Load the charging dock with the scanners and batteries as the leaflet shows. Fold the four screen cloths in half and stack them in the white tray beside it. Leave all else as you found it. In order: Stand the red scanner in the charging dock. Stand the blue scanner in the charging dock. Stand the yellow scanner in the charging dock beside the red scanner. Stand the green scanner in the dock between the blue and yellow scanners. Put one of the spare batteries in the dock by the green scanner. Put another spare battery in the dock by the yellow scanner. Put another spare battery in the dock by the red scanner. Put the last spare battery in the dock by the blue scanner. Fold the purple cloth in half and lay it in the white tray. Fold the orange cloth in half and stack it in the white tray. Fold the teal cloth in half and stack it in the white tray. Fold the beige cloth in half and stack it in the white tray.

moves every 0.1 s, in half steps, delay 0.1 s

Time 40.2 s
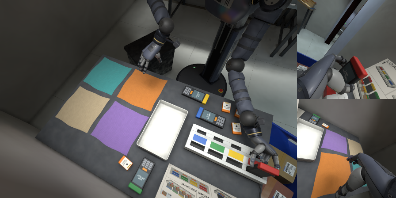C561 R495673398500600500419500442096t515488623i521606624m504606625r487607622l472604602e498619492 L612693269456520412411501545063t514492624i524414626m506414625r490457556l478458551e612682401

hold
L501502503
L501506503t503479498
L499510502
L500508500
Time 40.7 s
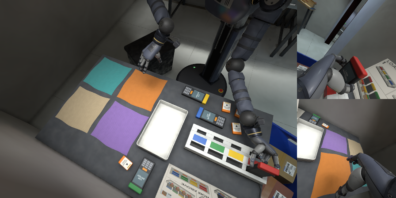C561 R495673398500600500419500442096t515488623i521606624m504606625r487607622l472604602e498619492 L612694269456520412411501545063t514492624i524413626m506414625r490457556l478458551e612682401

L500512500
L499516502
L499518502
L500522500t499478498m499515497
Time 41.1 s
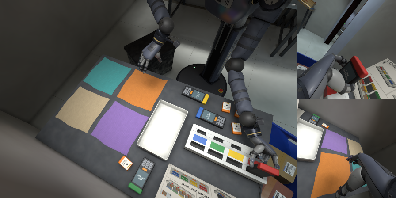C561 R495673399500600500419500442096t515488623i521606624m504606625r487607622l472604602e498619492 L612694269456519412411502545063t517492624i524413626m507414625r490457556l478458551e611681401

L500526500
L500528500
L500528500
Lt495478497i498507500
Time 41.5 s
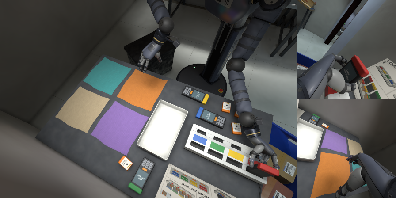C561 R495673399500600500419500442096t515488623i521606624m504606625r487607622l472604602e498619492 L612695269456518412411502545063t520491625i525413626m508414625r490457556l478458551e612681400

hold
Lt492477497
hold
L500518500
L500512500
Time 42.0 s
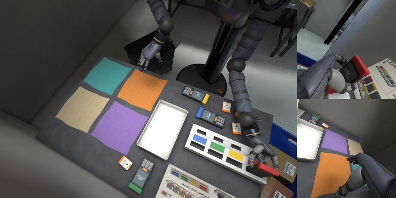C561 R495673399500600500419500442096t515488623i521606624m504606625r487607622l472604602e498619492 L612695269456518412411502545063t520491624i524413626m508414625r490457556l478458551e613682400

L500508500t491478497i500507500e500504504
L499502502e506506506
L501498503
L502494501
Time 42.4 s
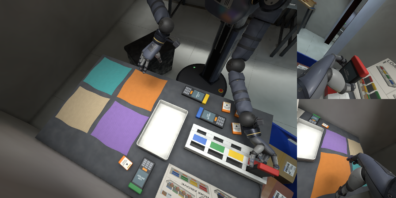C561 R495673398500600500419500442096t515488623i521606624m504606625r487607622l472604602e498619492 L612695269456519412411501545063t518491624i524413626m507414625r490457556l478458551e612682401

L500490500
L500488500
L502490501
Lt499478498i500505500
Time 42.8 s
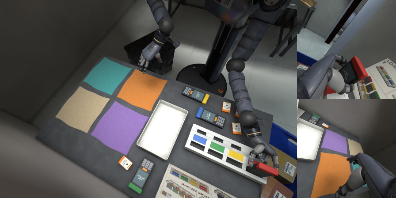C561 R495673398500600500419500442096t515488623i521606624m504606625r487607622l472604602e498619492 L612694269456520412411500545063t513492624i524414626m505414625r490457556l478458551e613682401

hold
hold
L502498501t501475497i500506500m501516497
L502502501t501474497i500507500
L502504501
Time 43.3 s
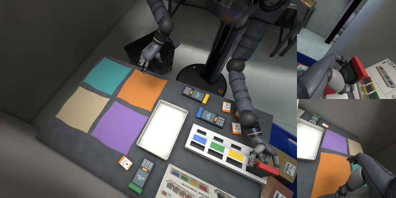C561 R495673398500600500419500442096t515488623i521606624m504606625r487607622l472604602e498619492 L612693269456520412411500545063t513492624i524414626m505414625r490457556l478458551e613682401

L502504501
hold
hold
Lt500481498i499505500m500512498
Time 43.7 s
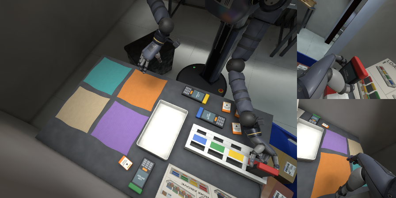C561 R495673398500600500419500442096t515488623i521606624m504606625r487607622l472604602e498619492 L612694269456519412411501545063t514492624i524414626m506414625r490457556l478458551e612682401

Lt500494500i500502500m500504500
Lt500501500i500499500m500499500
Lt500502500i500498500m500498500
L499500502t499503500i500496500m500497500
Lt499504500i500496500m500496500
Lt500507500i500493500m500493500r500502504l501502502
